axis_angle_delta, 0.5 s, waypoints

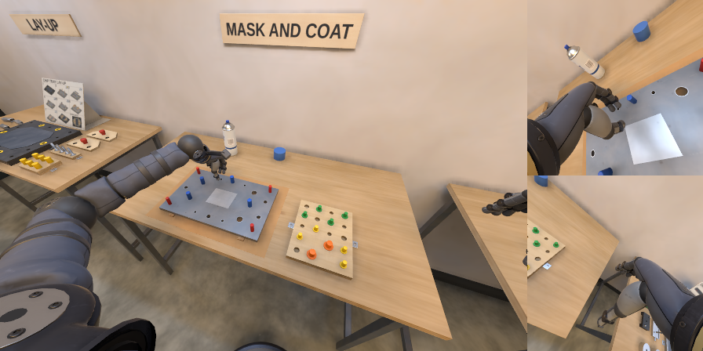R 460 -370 278, 0 0 -100, 100 0 0, 96, tips 15 -12 123, 21 106 124, 4 106 125, -13 107 122, -28 104 102. L 614 370 105, 1 0 -100, -100 -10 -1, 25, tips 15 -26 124, 24 -67 125, 6 -67 125, -10 -40 66, -22 -39 60. Base. Head 18 41. Camera 130 26 595, 72 23 -66, 31 -95 0

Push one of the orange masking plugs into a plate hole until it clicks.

right position: 0.0 0.0 0.0
left position: -8.1 -18.1 0.0; rotation: 0.00 0.01 -1.00 21.1; gripper: 2.6; thumb: 0.1 0.1 0.0; index: 0.0 0.0 0.0; middle: 0.0 0.0 0.0; ring: 0.0 0.0 -0.1; little: 0.1 0.0 -0.1
base: 0.0 0.0 0.0
